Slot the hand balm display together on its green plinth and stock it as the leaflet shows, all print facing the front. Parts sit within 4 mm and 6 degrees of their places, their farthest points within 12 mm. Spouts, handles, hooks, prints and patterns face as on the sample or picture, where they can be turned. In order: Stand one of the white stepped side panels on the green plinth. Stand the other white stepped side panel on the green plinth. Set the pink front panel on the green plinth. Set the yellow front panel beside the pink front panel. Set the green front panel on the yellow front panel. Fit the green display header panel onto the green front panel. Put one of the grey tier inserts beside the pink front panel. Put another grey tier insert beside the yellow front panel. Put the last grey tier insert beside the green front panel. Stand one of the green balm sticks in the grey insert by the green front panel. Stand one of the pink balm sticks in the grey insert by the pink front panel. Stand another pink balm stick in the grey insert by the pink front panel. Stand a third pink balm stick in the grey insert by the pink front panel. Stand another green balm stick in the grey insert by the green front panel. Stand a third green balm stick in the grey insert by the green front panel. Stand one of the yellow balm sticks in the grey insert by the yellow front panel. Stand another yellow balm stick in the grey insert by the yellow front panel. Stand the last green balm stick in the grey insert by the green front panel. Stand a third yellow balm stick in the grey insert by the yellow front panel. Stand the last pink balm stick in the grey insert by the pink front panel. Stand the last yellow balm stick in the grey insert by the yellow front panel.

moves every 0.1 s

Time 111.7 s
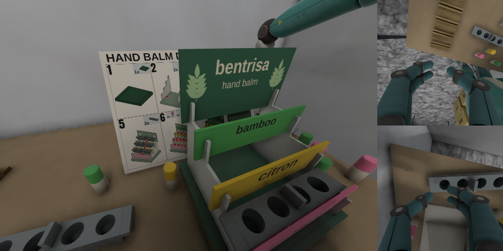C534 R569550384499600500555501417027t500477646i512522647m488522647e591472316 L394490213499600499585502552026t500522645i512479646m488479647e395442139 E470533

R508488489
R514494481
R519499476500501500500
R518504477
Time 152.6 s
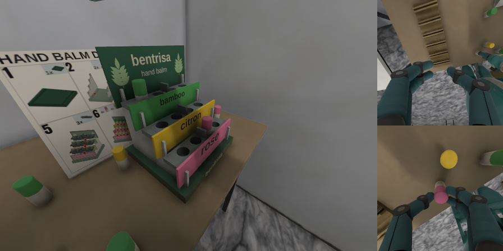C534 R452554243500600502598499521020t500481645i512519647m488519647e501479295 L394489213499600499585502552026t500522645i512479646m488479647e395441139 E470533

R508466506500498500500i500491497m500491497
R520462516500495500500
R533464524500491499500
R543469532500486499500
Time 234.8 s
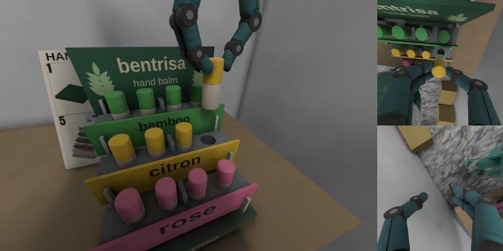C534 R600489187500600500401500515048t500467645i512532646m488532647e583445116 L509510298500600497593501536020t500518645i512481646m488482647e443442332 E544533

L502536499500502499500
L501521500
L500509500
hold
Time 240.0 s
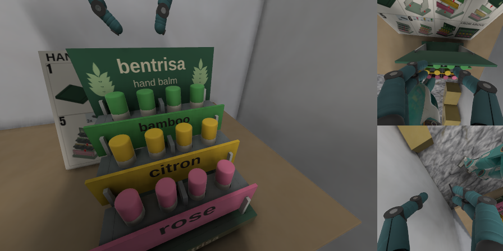C534 R600489187500600500401500515048t500467645i512532646m488532647e582445116 L479493313501600497594500534049t500534646i512468647m488468647e404440320 E544533

L477472495
L474473495
L479477495
L490488498
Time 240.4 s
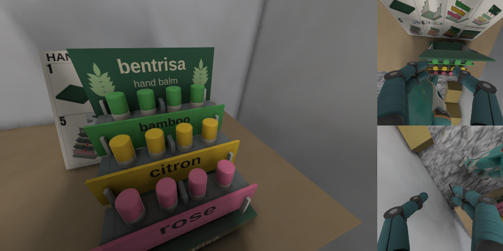C534 R600489187500600500401500515048t500467645i512532646m488532647e583445116 L470483311501600497594500534049t500534646i512468647m488468647e396439313 E544533

L498497500
hold
hold
hold
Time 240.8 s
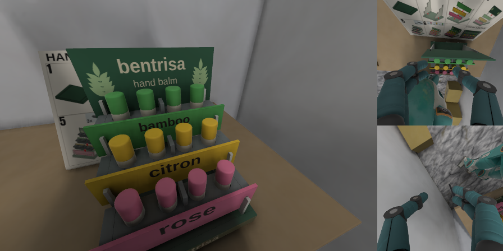C534 R600490187500600500401500515048t500467645i512532646m488532647e583445116 L469481311501600497594500534049t500533646i512468647m488468647e395439313 E544533

hold
hold
hold
hold
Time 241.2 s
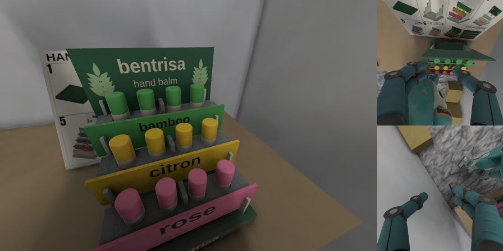C534 R600489187500600500401500515048t500467645i512532646m488532647e583445116 L469481311501600497594500534049t500533646i512468647m488468647e395439313 E544533

hold
hold
hold
hold
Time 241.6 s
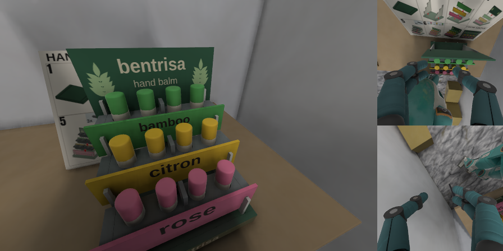C534 R600489187500600500401500515048t500467645i512532646m488532647e583445116 L469481311501600497594500534049t500533646i512468647m488468647e396439313 E544533

done
